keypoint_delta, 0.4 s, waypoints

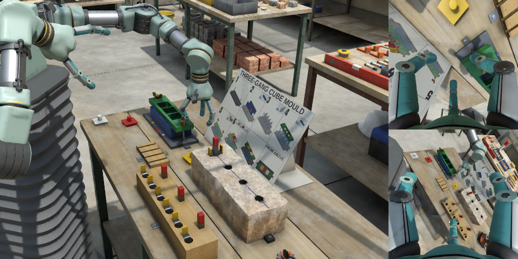R -279 364 1041, 38 58 72, 89 -2 -46, 142, tips 0 -82 147, 71 41 147, -71 41 147. L 22 717 1371, 0 100 0, -96 0 -28, 73, tips 0 45 146, 38 -22 146, -39 -22 146. Base. Camera 831, 0 49 87, 100 0 0

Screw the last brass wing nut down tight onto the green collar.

R500500500 L495477501531499499468499500t500486500i489507500m513507500 B500500500
